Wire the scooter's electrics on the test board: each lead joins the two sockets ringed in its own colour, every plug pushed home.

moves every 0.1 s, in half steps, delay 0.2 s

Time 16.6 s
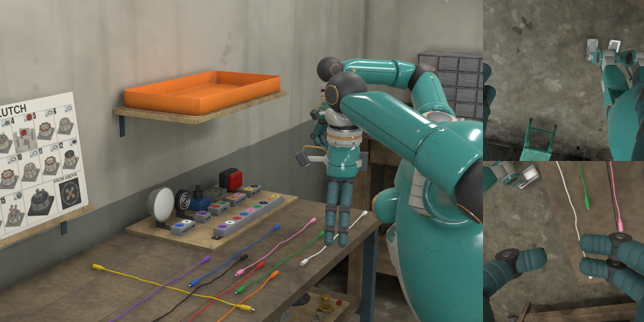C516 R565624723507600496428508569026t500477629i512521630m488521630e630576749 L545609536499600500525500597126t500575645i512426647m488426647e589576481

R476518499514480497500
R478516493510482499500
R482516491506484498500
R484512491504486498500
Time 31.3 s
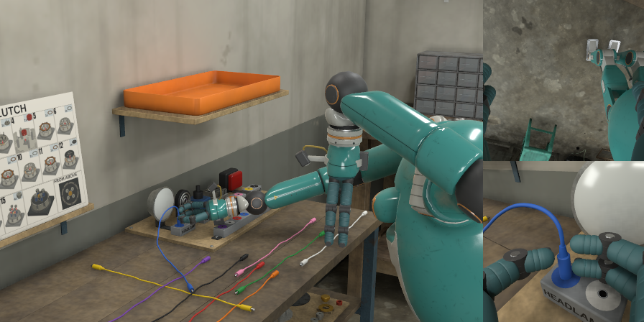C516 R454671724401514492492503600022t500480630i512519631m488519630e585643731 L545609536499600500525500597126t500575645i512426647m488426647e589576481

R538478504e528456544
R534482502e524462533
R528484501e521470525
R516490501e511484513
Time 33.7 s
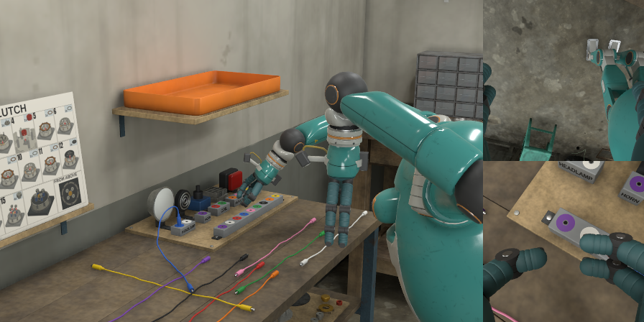C516 R502660719441581501504502600027t500477630i512521631m488521630e601597750 L545609536500600500525500597126t500575645i512426647m488426647e588576481

R536502462491552472500
R534504460489552471500
R532506460487554475500
R530508460485554479500
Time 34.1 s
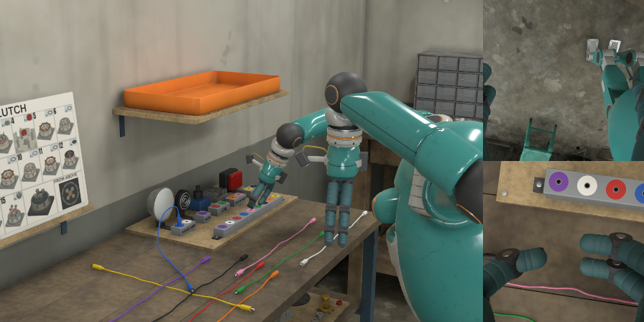C516 R511660711464592515542502591027t500477630i512521631m488521630e590598746 L545609536500600500525500597126t500575645i512426647m488426647e588576481

R530508458485554481500e465504480
R528508457483554483500
R528510459483554485500
R528514459483554489500
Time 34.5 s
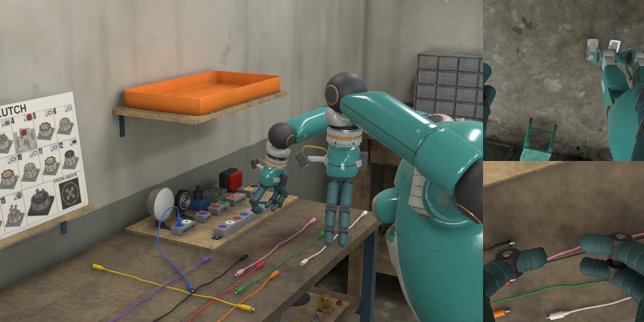C516 R518662702486598514575501566027t500477630i512521631m488521630e583600742 L545608536499600500525500597126t500575645i512426647m488426647e589576481

R528512459482556491500
R528514459482556493500
R528514459482556497500
R528516461484558499500
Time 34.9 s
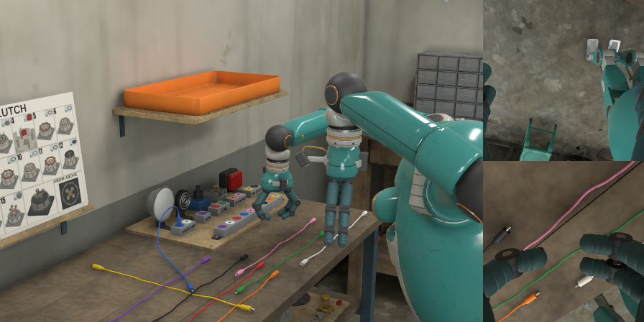C516 R525665693499600503596500529027t500477630i512521631m488521630e581603741 L545609536500600500525500597126t500575645i512426647m488426647e589576481

R528516461484558501500e517506511
R526516463486556503500
R528518465488554503500
R528520467490548503500
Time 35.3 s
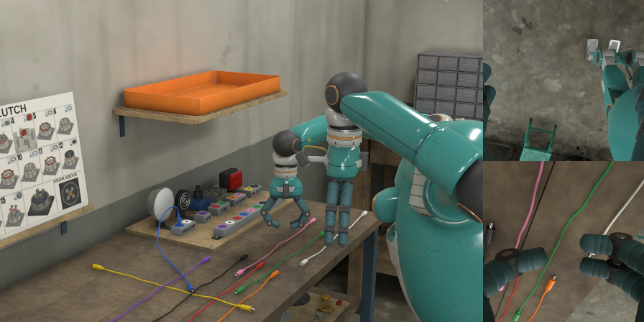C516 R531668684498600491599501486027t500477630i512521631m488521630e585605743 L545609536500600500525500597126t500575645i512426647m488426647e589576481

R528522467492540504500
R528522469494532502500
R527522475496522502500
R517514487
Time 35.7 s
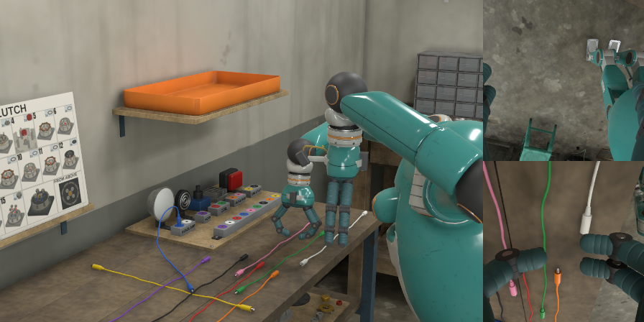C516 R537673676492599485589500454027t500477630i512521631m488521630e587609744 L545609536499600500525500597126t500575645i512426647m488426647e589576481

R506506496500502500500
hold
R500500500
R500502500
